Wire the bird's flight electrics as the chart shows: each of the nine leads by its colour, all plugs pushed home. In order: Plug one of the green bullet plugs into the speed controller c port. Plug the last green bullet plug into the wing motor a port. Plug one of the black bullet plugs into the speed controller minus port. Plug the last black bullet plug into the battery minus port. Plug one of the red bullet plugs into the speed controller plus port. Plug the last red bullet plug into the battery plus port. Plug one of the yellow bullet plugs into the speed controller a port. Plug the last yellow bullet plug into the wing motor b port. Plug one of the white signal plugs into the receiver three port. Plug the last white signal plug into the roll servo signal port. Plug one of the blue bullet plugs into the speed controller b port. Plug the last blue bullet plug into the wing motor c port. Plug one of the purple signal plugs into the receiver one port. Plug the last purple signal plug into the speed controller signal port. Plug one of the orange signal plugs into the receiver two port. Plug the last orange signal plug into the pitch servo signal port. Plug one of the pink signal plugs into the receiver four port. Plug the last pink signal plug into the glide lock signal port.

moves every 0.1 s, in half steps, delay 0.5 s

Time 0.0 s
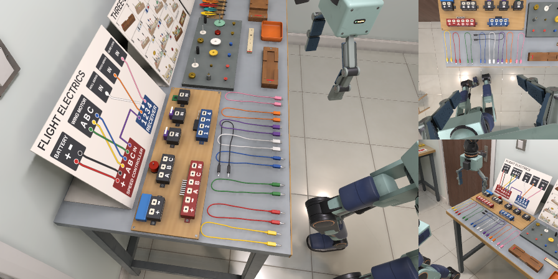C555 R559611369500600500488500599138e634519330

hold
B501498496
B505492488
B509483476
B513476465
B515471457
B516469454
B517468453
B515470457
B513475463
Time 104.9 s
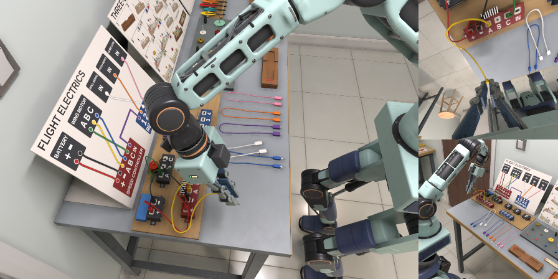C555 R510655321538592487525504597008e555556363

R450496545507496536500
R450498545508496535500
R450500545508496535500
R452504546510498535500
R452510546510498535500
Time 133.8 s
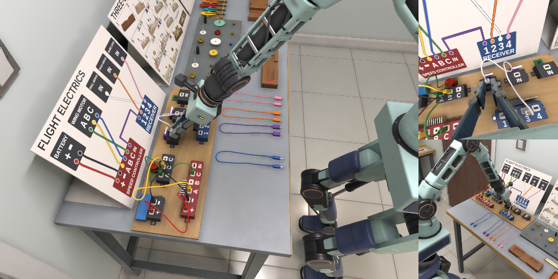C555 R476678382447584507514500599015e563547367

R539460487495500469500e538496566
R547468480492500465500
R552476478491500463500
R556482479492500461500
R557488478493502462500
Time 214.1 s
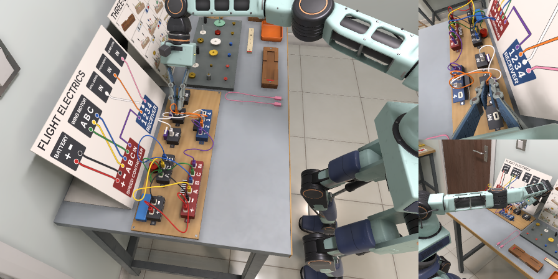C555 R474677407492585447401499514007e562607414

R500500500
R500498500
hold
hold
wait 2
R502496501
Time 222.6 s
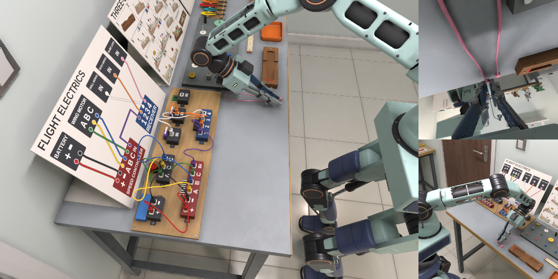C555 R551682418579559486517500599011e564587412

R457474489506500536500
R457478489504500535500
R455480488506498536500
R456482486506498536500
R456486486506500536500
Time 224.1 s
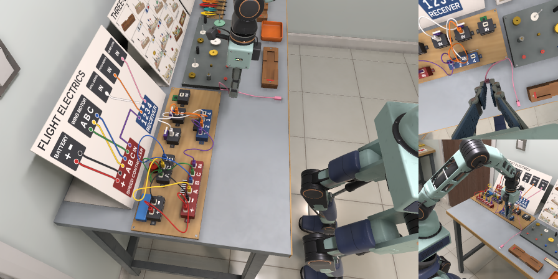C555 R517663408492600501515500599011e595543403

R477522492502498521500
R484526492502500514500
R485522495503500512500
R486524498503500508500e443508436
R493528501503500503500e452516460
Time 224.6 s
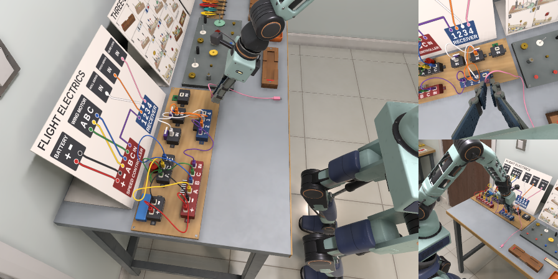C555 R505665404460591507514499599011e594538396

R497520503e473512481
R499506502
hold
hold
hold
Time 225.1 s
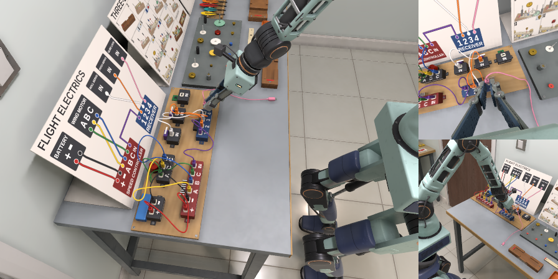C555 R500672402447584507514500599011e580538381

hold
hold
hold
hold
hold
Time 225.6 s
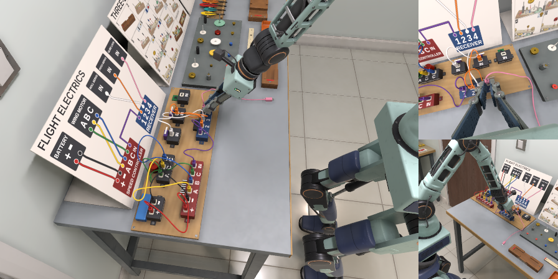C555 R500674403447584508514499599011e577540379

R503502499
R504502500
R504504502
R502506501
R500508500
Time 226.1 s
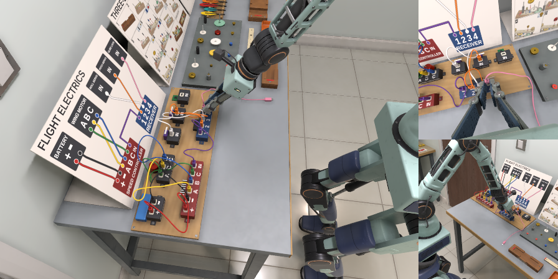C555 R500674403447584508514499599011e577540379

R498508499
R498508499
R500510500
R502512501
R502514501
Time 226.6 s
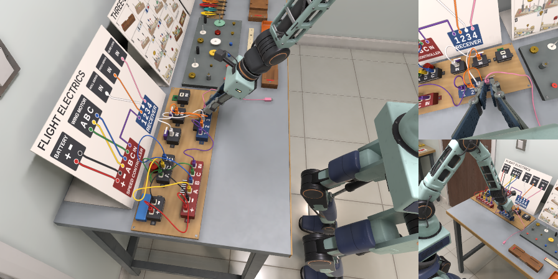C555 R500675403447584508514499599011e576540378

R500518500
R500518500
hold
R503512499
hold
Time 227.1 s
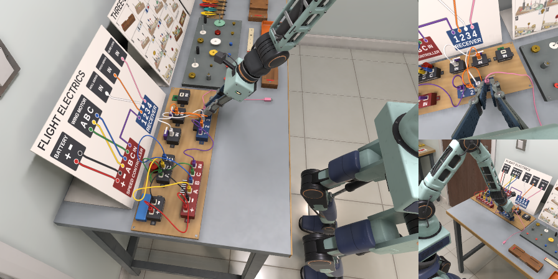C555 R500677403446584508514499599011e574541378

hold
R501508498
R501504498
R501502498
R503500499
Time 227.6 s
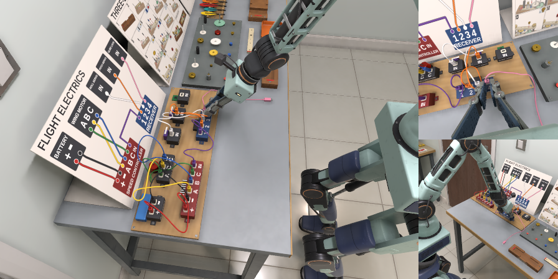C555 R500678403445583508514499599011e573542377

hold
hold
R503500499498500499510
R503500499498500499504
hold
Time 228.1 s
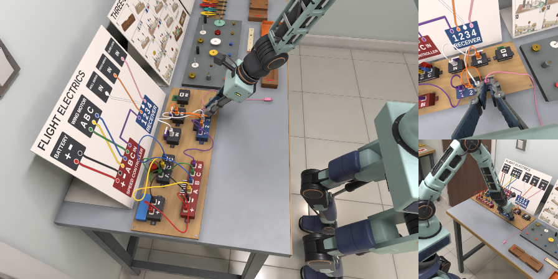C555 R500678403446584508514499599011e573542377

hold
hold
hold
R498500499
hold
R500498500
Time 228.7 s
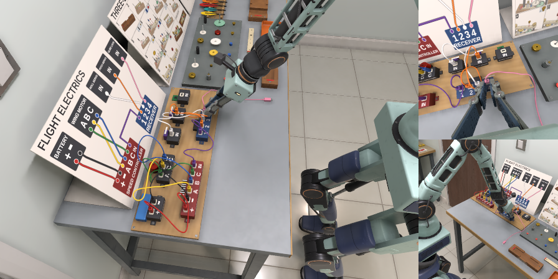C555 R500678403446584508514500599011e574542379

R503490499
R505480498
R510470498
R516468499500500496509
R519470502499500493500
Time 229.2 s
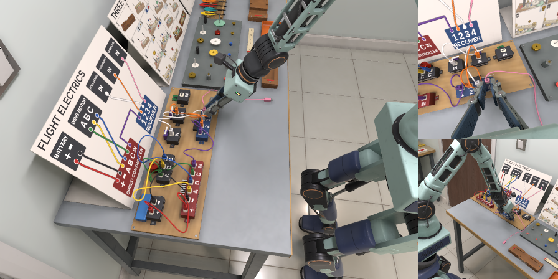C555 R500678403447584508514500599015e574542379

R520474509499500488500
R522486510499498484500
R517486515499498482500
R516486512498500481500
R520488509497498474500
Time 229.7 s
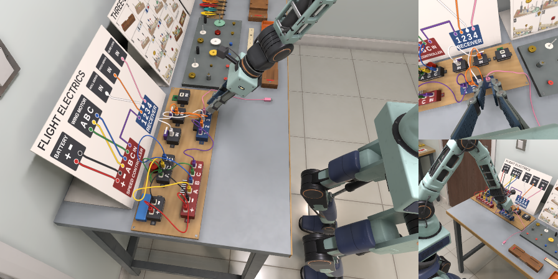C555 R503672402448585508514499599022e580538380

R527492513495498469500e514530551
R531496514496498465500e501530540
R533498515496498465500e486528526
R531500514496498465500e476528518
R531502514496498465500
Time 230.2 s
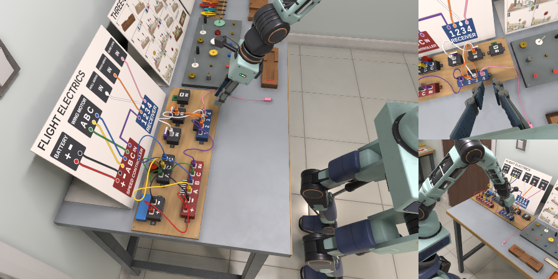C555 R508667405463593507513497599024e596539400

R532504517497498463500
R532504517497498463500
R532506517499500464500
R533508515498500466500
R533508515496498465500
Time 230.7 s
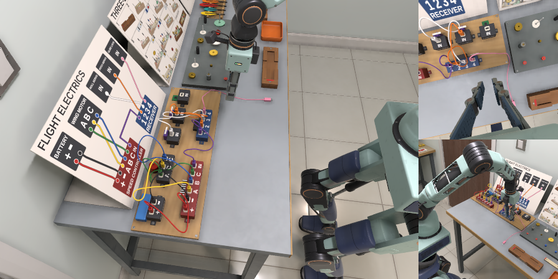C555 R517666409494600503510498599024e595547409

R532510517497498463500
R532512517499498464500e454554505
R530512516499498464500
R530514516498498466500
R530516516498498466500
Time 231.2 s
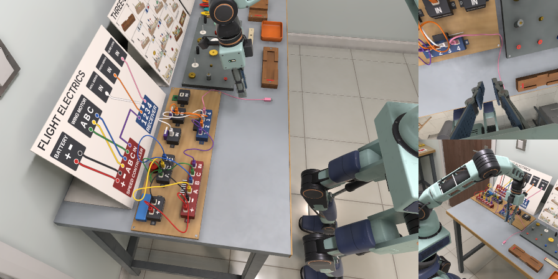C555 R526667414527596500508498600024e585556411

R533518515499498464500
R531522514497498463500
R529526513496498465500
R527528513498498466500
R522530510500498471500e461568480
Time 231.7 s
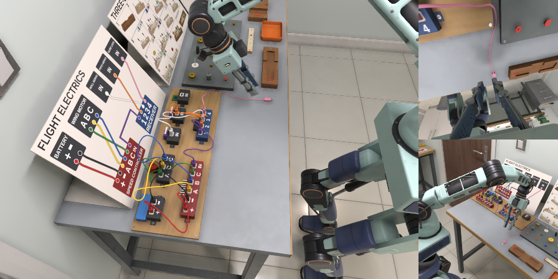C555 R534670419557582498506498600024e573570412

R516536508498498479500e465554475
R509526504499498488500e478534481
R504510502
hold
hold
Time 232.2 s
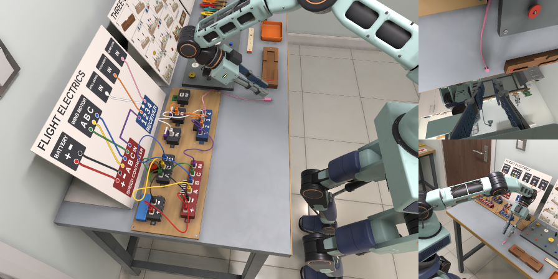C555 R542677422581559497504499600024e561589410

R504510502501500503495
R506522501
R506522501
R504520502
R502516501
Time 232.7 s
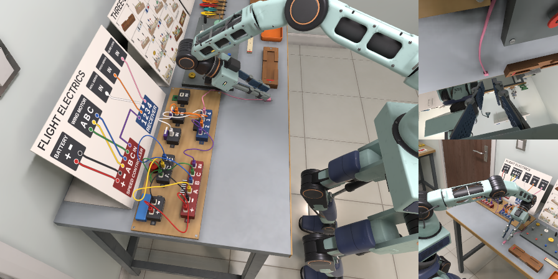C555 R544681423585553497503500600024e556597406

R500512500
hold
R500502500
hold
R500500500500500500481
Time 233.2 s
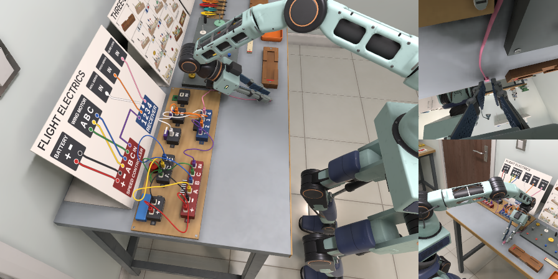C555 R545686424584554498503499600019e556599407

hold
hold
hold
hold
hold
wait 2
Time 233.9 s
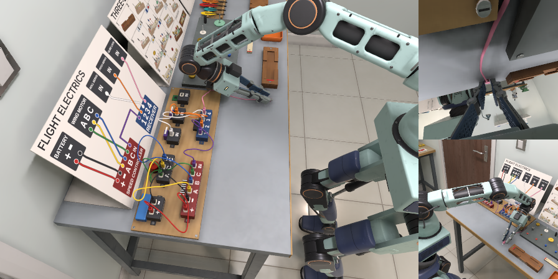C555 R545687424584554498503499600012e556600406

R498472499499500506500
R495442497500500513500
R489426495502502525500
R479424493503502532500
R468428492504502535500
R459436488502504534500e547418499
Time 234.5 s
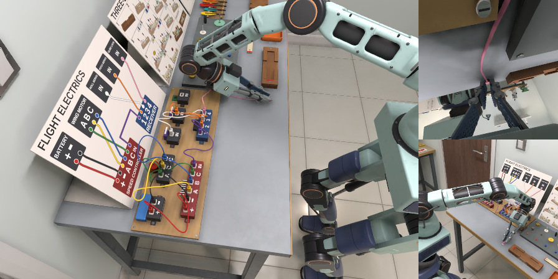C555 R545687423584554498503500600011e556600406

R451446486502504534500e543434498
R447456486502502534500
R442464487503502537500
R440470486503502537500
R440476486501502536500
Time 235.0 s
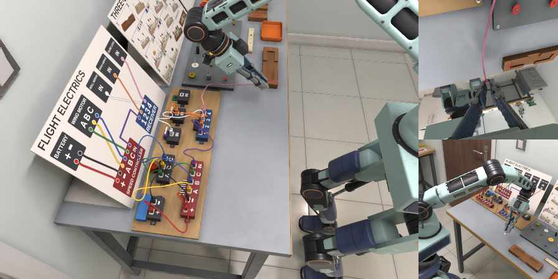C555 R539667422567574499504498600011e566573407

R438482487502502534500
R437486489504502535500
R437490489503502537500
R437492489503500537500e529476500
R438494491503500537500e526482501
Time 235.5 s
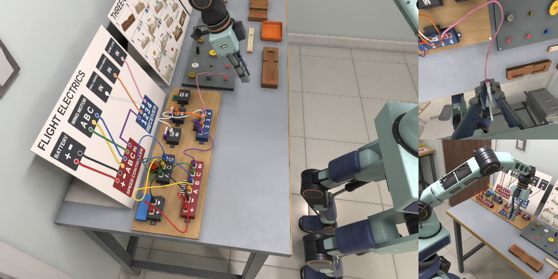C555 R524656418538592500507497600011e576558405

R437498493503502537500e524484500
R438500496503502537500
R437502502503502537500
R438506506503502537500
R440512514503502537500
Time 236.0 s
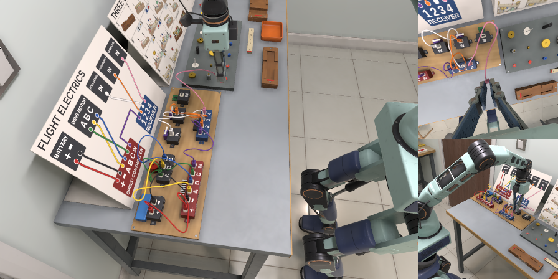C555 R507653414507600502509497600011e582550403

R444520525505502537500
R456536533505500537500
R470550537504500535500
R486562531502502525500
R496568522500502513500
